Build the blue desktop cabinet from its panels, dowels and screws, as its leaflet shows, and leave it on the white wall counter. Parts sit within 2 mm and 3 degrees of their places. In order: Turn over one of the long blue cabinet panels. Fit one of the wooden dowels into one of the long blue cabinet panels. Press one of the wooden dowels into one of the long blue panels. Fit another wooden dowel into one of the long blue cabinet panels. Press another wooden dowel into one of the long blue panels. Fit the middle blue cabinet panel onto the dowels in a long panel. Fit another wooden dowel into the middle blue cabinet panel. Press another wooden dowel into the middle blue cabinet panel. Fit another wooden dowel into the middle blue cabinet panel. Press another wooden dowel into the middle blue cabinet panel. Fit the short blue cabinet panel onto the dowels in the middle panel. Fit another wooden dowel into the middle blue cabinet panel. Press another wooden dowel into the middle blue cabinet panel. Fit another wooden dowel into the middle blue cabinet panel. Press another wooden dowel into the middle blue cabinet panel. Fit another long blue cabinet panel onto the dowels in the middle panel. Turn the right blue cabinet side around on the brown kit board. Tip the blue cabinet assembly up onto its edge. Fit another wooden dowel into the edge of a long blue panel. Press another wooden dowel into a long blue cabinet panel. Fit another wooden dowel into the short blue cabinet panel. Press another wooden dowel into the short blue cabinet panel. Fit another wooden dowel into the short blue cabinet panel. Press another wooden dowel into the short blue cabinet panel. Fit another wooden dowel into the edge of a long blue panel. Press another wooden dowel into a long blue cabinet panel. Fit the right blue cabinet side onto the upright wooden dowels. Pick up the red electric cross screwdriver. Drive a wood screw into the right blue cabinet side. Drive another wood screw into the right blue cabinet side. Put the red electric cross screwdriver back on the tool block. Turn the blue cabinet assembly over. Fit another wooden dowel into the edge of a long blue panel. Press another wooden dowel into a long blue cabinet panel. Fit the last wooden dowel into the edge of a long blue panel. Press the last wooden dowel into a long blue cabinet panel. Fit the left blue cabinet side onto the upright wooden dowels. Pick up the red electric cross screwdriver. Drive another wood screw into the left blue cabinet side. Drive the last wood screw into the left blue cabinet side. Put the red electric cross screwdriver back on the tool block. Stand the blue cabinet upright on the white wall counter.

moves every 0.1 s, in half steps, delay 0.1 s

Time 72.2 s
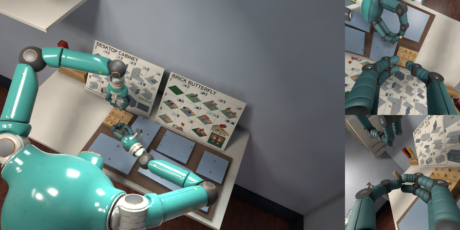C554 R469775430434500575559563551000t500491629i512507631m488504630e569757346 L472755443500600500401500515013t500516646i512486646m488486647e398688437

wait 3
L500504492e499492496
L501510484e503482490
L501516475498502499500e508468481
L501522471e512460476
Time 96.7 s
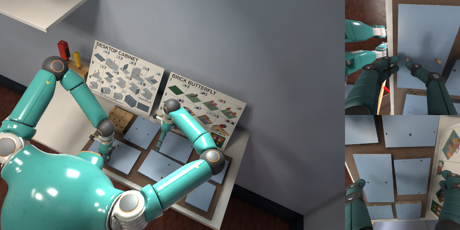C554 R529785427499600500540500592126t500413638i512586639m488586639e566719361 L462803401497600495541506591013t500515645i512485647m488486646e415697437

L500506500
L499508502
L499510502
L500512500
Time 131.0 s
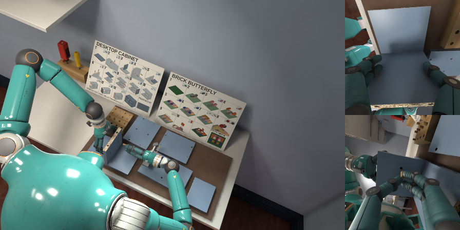C554 R485797413409507541517596521000t500492645i512509647m488504645e552792315 L462796415522597490549497587088t500553645i512449647m488448647e392694440

R483500507501500504500 Lt500500501
R476500511503500505500
R473500513503502505500
R481502509
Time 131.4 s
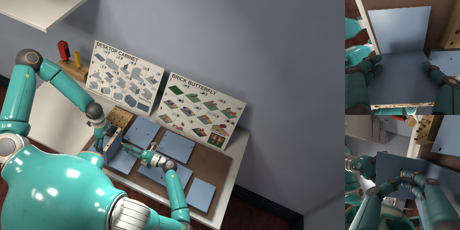C554 R482796415409504541514596522000t500492645i512509647m488504645e549793317 L462796415522597490549497587088t500553645i512449647m488448647e392694440

R491502503
R495500503
R495500503
R495500503
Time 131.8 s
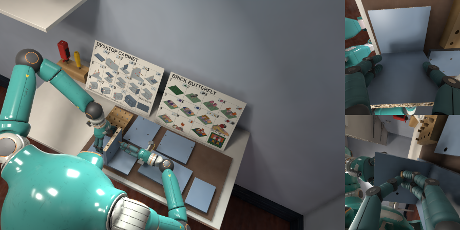C554 R479797416409503542513597523000t500492645i512509647m488504645e548795318 L462796415522597490549497587088t500553646i512449647m488448647e392694440

R496500501
Lt500501500
hold
hold
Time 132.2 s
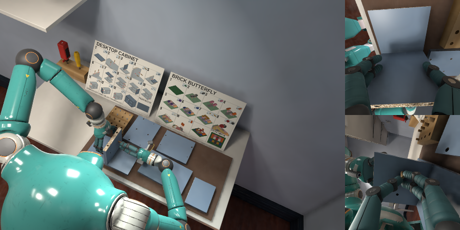C554 R479797416409503542513597523000t500493645i512509647m488504645e547795318 L462796415522597490549497587088t500553646i512449647m488448647e392694440

R497500501
R496500501
R496500501
R496500501
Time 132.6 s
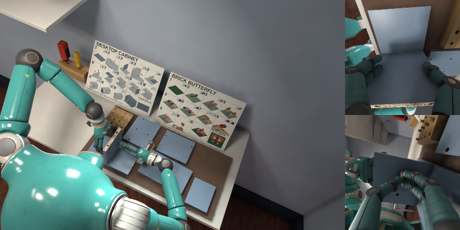C554 R478797416409503542513596523000t500493645i512509646m488504645e547795318 L462796415522597490549497587088t500553646i512449647m488448647e392694440

Rt500503499
hold
hold
hold
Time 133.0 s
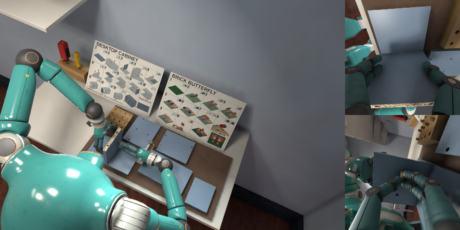C554 R478797416409503542513597523000t500492645i512509646m488504645e547795318 L462796415522597490549497587088t500553646i512449647m488448647e392694440

hold
Rt500502499i500495498
Rt500501500i500499500
Rt500499500i500501500m500501500
Rt500497500i500503500m500503500 Lt500500499
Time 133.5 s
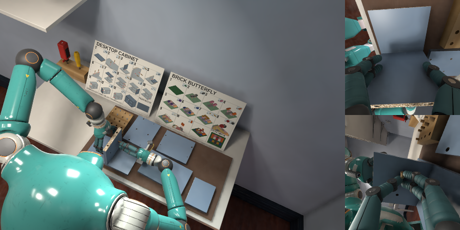C554 R478797416409503542513596523000t500492645i512509646m488504645e547795318 L462796415522597490549497587088t500553646i512449647m488448647e392694440

Rt500496500i500503500m500505500
Rt500494500i500504500m500506501
Ri500504500m500506501
Ri500501500m500505501 Lt500501500
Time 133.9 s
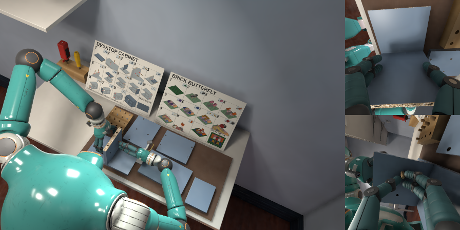C554 R478797416409503542513597523006t500488645i512513647m488508645e547795318 L462796415522597490549497587088t500553645i512449647m488448647e392694440

Rt500498500m500504501
Lt500501501
R502500501
R504500499
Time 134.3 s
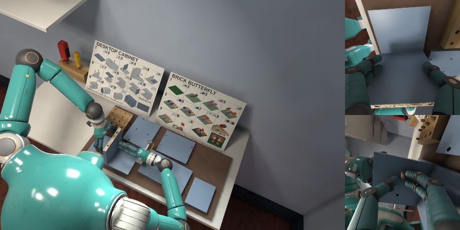C554 R478797416409503542513597523012t500485645i512514647m488513646e547795318 L462796415522597490549497587088t500553645i512449647m488448647e392694440

R512500495
R522500490
R527500487
R517500493
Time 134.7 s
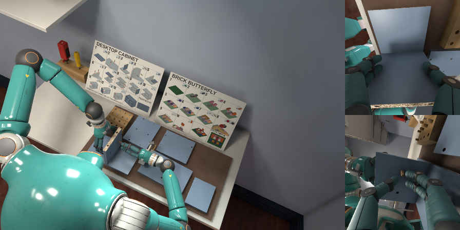C554 R482797415409503542513597522012t500484645i512514647m488514646e548794316 L462796415522597490549497587088t500553646i512449647m488448647e392694440

R507500498
hold
hold
Lt500500499
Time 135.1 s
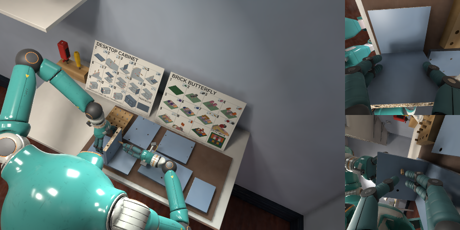C554 R483797414409503542513596523012t500484645i512514647m488514646e549794316 L462796415522597490549497587088t500553646i512449647m488448647e392694440

hold
R501504503
R506510508499498497500
R507512511
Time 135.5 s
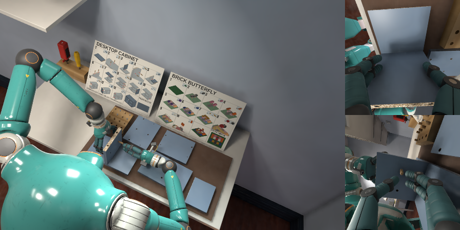C554 R483797415409503542513597522012t500484645i512514647m488514646e549794316 L462796415522597490549497587088t500553645i512449647m488448647e392694440

R505512510499498496500 Lt500500501
R502510507
R498504506
R495500503
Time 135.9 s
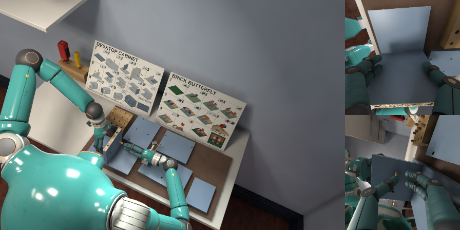C554 R484800417409505540515596522012t500484645i512514647m488514646e549794319 L462796415522597490549497587088t500553646i512449647m488448647e392694440

R495500503
R493500502
R492500504 L503502499
R491498503 L505500497
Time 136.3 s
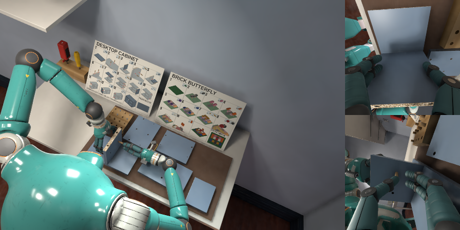C554 R483800417409505540516596522012t500485645i512514647m488514646e548794319 L462796415522597490549497587088t500553646i512449647m488448647e392694440

R488500505 L508500496
R486500506t500499501 L509500497
R486500506498500499500 L512500495
R483500507t500498502 L513500493
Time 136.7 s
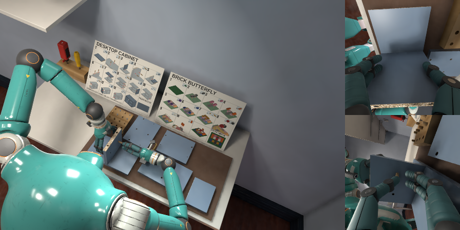C554 R481799418409505540515596522011t500486644i512514647m488514646e548794320 L462796415521597491549497587088t500553646i512449647m488448647e393694440

R481502509 L514500494
R481502509t500496503 L517500493
Lt500501500
Rt500495503 Lm500501500
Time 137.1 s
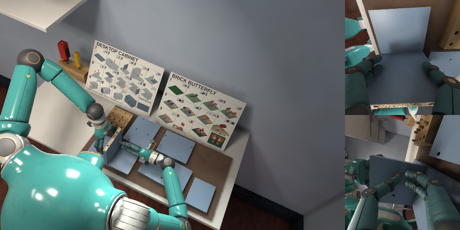C554 R480799418409505540515596522010t500487644i512514647m488514646e548794321 L463796415521597492548497588088t500553646i512449647m488448646e394694440

L515500492
Rt500494504
hold
Rt500493504
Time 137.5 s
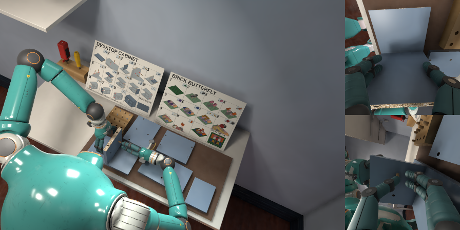C554 R481799418409505540515596522010t500487644i512514647m488514646e548794321 L463796415521597492548497588088t500553646i512449647m488448646e394694440

hold
R489502503t500492504 L508500496
R498500499 L500500500
R517498493501498496500t500492503 L496500501
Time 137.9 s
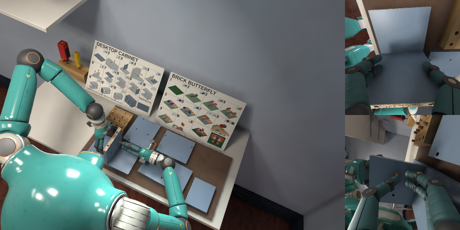C554 R481799418409505541515596522011t500485646i512514647m488514646e548794321 L462796415521597491548497588088t500553646i512449647m488448646e393694440

R537494488502496494500 Lt500500499
R547492504504488480500t500501499
R541486530507476463500t500505498 Lt500499500
R529480549511468451500
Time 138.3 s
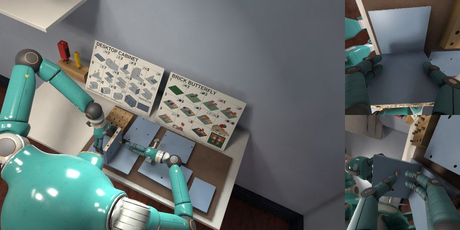C554 R488798418407514534524594526017t500480648i512514647m488514646e552791322 L462796415522597490549497587088t500553645i512449647m488448646e392695440

R519480554512466449500t500503498m500501500 Lt500500501
R507482552512466449500
R495484551512466449500
R485488548512466449500
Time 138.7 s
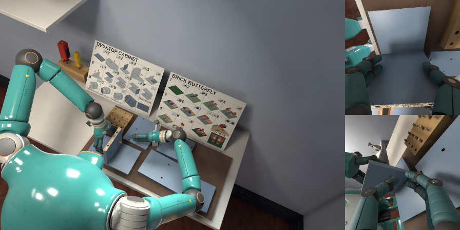C554 R491795429413547514548577543013t500484645i512514647m488514646e559775345 L462796415522597490549497587088t500553646i512449647m488448646e392695440

R478492545512466449500
R474492544512466449500
R472492544513468450500
R472494544513468450500 Lt500500499
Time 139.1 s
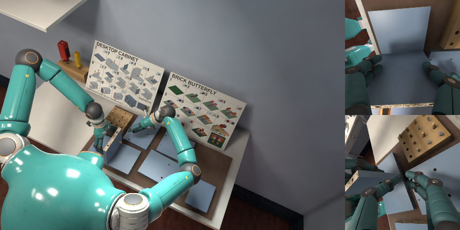C554 R487794438435576499559551563013t500484645i512514647m488515646e554760367 L462796415522597490549497587088t500553646i512449647m488448646e392695440

R470494541512466449500
R470494541512466449500
R470494541513466450500
R471496539513468452500
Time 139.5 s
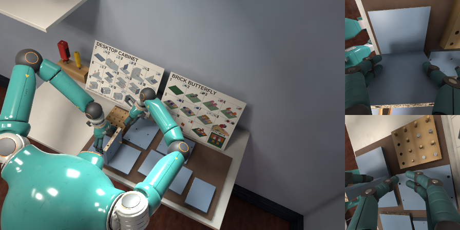C554 R482793448469595495554522581013t500484645i512514647m488515646e540746384 L462796415522597490550497587088t500553645i512449647m488448646e392695440

R475500534512472455500
R482516526508480467500
R489532515506488481500
R494534506503494490500
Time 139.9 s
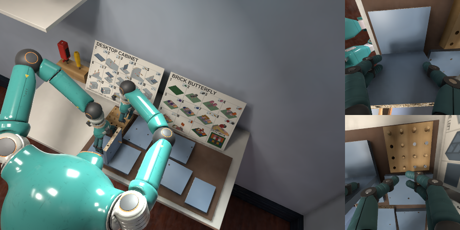C554 R478795454498600499541502591013t500484645i512514647m488515646e524738393 L462796415522597490550497587088t500553645i512449647m488448646e392695440

R497524501
R500514500
R500508500 Lt500500501
R500504500
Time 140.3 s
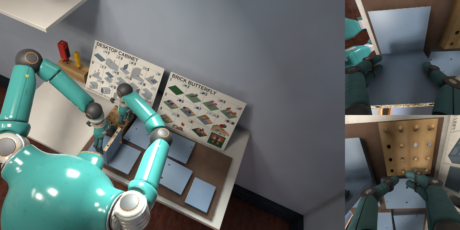C554 R477800455501600500540500592013t500484645i512514647m488515646e521740394 L462796415522597490550497587088t500553645i512449647m488448646e392695440

hold
hold
R500508500
R500514500
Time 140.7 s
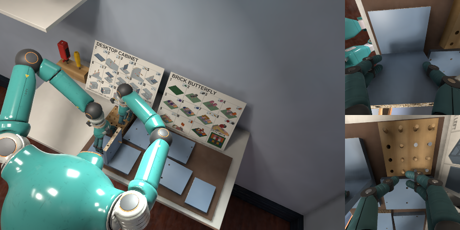C554 R477800455500600500540500592013t500484645i512514647m488515646e521740394 L462796415522597490550497587088t500553646i512449647m488448646e392695440

R500520500499498502500
R500522500
R500520500 Lt500500499
R500512500
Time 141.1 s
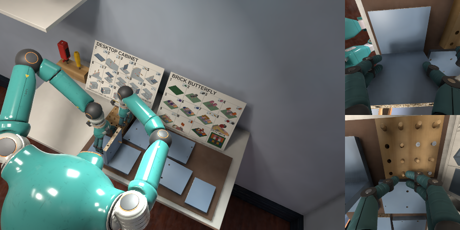C554 R477805455499600499539501592013t500484645i512514647m488515646e521742394 L462796415522597490549497587088t500553646i512449647m488448646e392695440

R500508500 Lt500501499
Lt500501500
R500502500
Rt500504500i500496500m500497500
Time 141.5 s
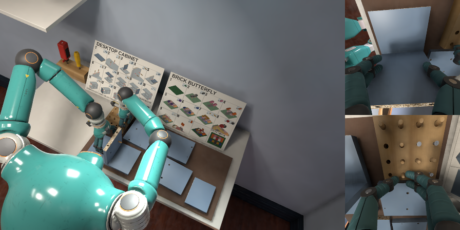C554 R477806455500600500539501592013t500484645i512514647m488515646e520743394 L462796415522597490550497587088t500553645i512449647m488448646e392695440

Rt500505500i500495500m500496500
Ri500495500m500496500
Rt500505500i500495500m500496500
Rt500505500i500497500m500496500
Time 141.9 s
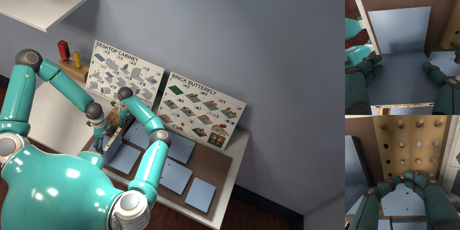C554 R477806455500600500539501592005t500489645i512510647m488511646e520743393 L462796415522597490550497587088t500554645i512449647m488448646e392695440

Rt500505500i500500499m500496500
Rt500499500i500500499m500495500
R500502500t500501499i500497499m500500499
Rt500504498i500493498m500499499 Lt500499500
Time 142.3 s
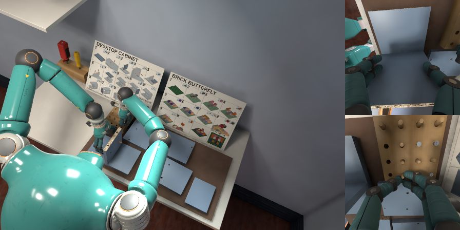C554 R477806455499600500539501592001t500491646i512511647m488506646e520743393 L462796415522597490550497587088t500554645i512449647m488448646e392695440

Rt500507497i500492497m500498498
Ri500493498
hold
Rm500499500
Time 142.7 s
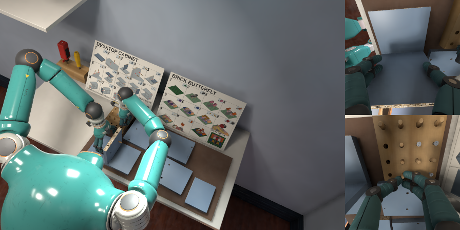C554 R477806455499600500539501592000t500493645i512510647m488505645e520743394 L462796415522597490550497587088t500553645i512449647m488448646e392695440

hold
hold
hold
R500500500
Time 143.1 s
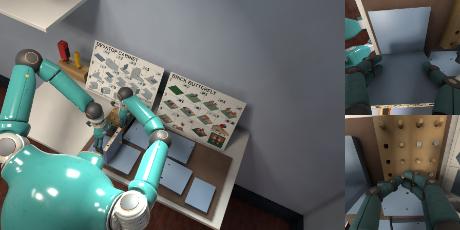C554 R477806455499600500539501592000t500493645i512510647m488505645e520743393 L462796415522597490550497587088t500553645i512449647m488448646e392695440

R500498500
R500494500
R500488500
R500480500
R500466500i500492497
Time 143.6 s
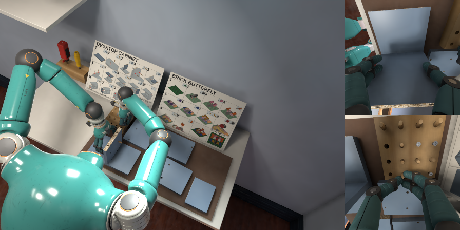C554 R477805455500600500539501592000t500493645i512510647m488505645e521742394 L462796415522597490550497587088t500553645i512449647m488448646e392695440

R500456500
R500470500
R500490500
hold
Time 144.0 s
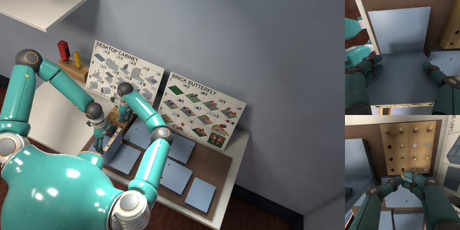C554 R477798455500600500539501592000t500493645i512510647m488505645e521738394 L462796415522597490550497587088t500553645i512449647m488448646e392695440

hold
R515498484498510512500 L503500499
R535496467494518525500
R557492453490526539500e603540446 L504500499499498502500
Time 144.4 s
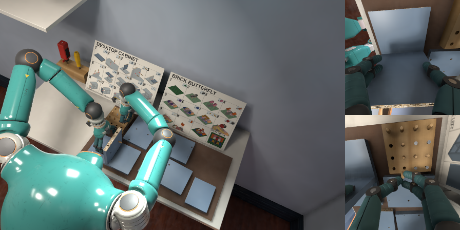C554 R479797452494600499543504590000t500493645i512510647m488505645e524739393 L462796415522597490550497587088t500553645i512449647m488448646e392695440

R565492440489532549500
R563494434488536553500 L500500500500500500500
R550494432485536554500
R524500430485536554500 Lt500501500
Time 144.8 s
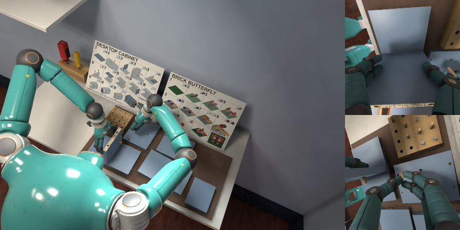C554 R491795439458591497558529576000t500493645i512510647m488505645e548749378 L462796415522597490549498587087t500553645i512449647m488448646e392695440

R499506429488536553500 Lt500501501
R485508426488536553500
R483506426487536555500t500504499i500491496
R484508424487534555500
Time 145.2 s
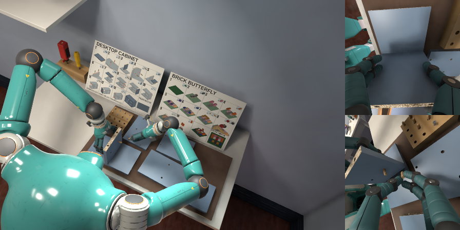C554 R490795424426567505558560556000t500493645i512510647m488505645e561763355 L462796415522597490549498587088t500553646i512449647m488448646e392695440

R484510424488534553500
R481510425486536552500
R481508425486536552500 Lt500500499
R482508430488532551500
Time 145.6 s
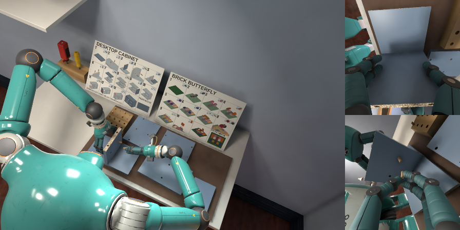C554 R486796406408531526538587532000t500492645i512509647m488504645e562780319 L462796415522597490549498587088t500553646i512449647m488448646e392695440

R482508438490528545500
R478508456492522533500
R476506476495514522500
R477502493498508512500
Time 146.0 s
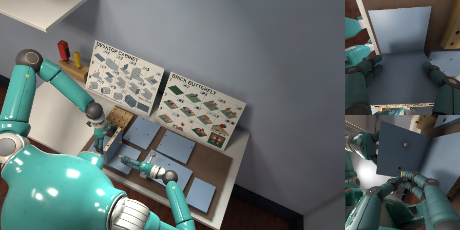C554 R482797397409510540520595522000t500492645i512509647m488504645e556787302 L462796415522597490549498587088t500553645i512449647m488448646e392695440

R481502500498502506500
R487500502
R493500502
hold
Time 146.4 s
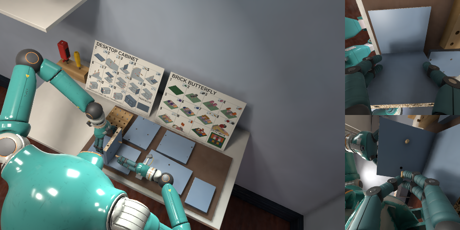C554 R479797397409506541516596521000t500492645i512509647m488504645e552790300 L462796415522597490549498587088t500553645i512449647m488448646e392695440

hold
Lt500500501
hold
hold
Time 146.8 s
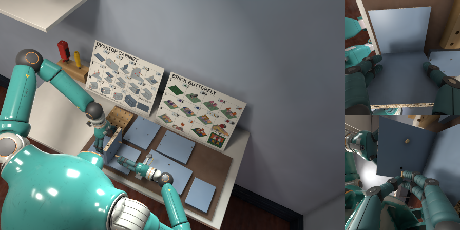C554 R478797397409506541516596521000t500492645i512509647m488504645e552790301 L462796415522597490549498587088t500553646i512449647m488448646e392695440

R492500506501500503500
R484500510503498505500
R477500514503496505500
R474500515503496505500
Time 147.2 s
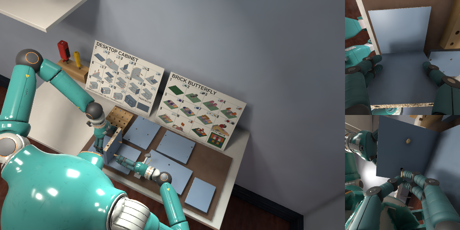C554 R476797398409504540514596522000t500492645i512509647m488504645e551791302 L462796415522597490549498587088t500553646i512449647m488448646e392695440

R482500511503498505500 Lt500500499
R491500503
R495500503
R493500502
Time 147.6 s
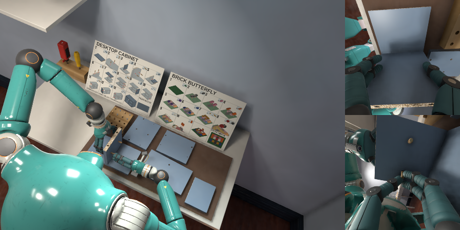C554 R473797400408501539511596524000t500492645i512509647m488504645e548794305 L462796415522597490549498587088t500553645i512449647m488448646e392695440

R492500504
R493500502
R495500503
hold
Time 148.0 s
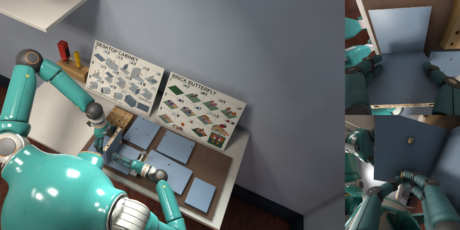C554 R472797401408501539511596524000t500493645i512509647m488504645e548794306 L462796415522597490549498587088t500553645i512449647m488448646e392695440

hold
hold
R500500500 Lm500499500
hold
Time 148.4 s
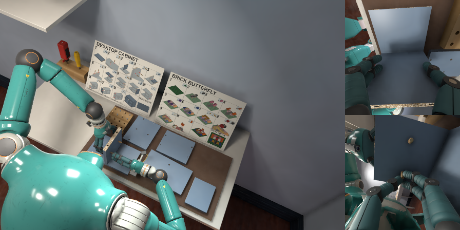C554 R471797401408501539511596524000t500492645i512509647m488504645e548794306 L462796415522597490549498587088t500553645i512449647m488448646e392695440

Lt500500501
hold
R500500500
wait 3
Rt500503499i500495498 Lm500499501
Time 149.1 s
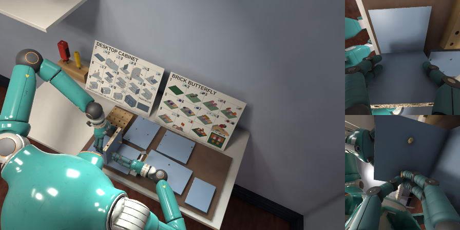C554 R472797401408501539511596524000t500492645i512509647m488504645e548794306 L462796415522597490549498587088t500553646i512449647m488448646e392695440

Rt500501500i500498500
Rt500499500i500501500m500501500 Lt500500499
Rt500498500i500502500m500503500
Rt500496499i500503499m500504500
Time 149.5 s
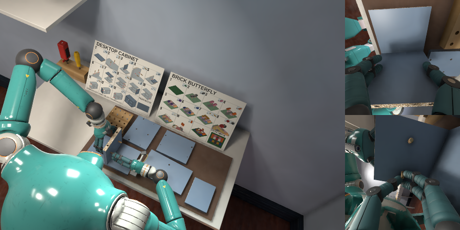C554 R472797401408501539511596524000t500491646i512510647m488505645e548794306 L462796415522597490549498587088t500553646i512449647m488448647e392695440

Rt500495500i500504500m500505501 Lm500500499
Rt500494500i500505500m500506501
Ri500502500m500506501
Rt500498500
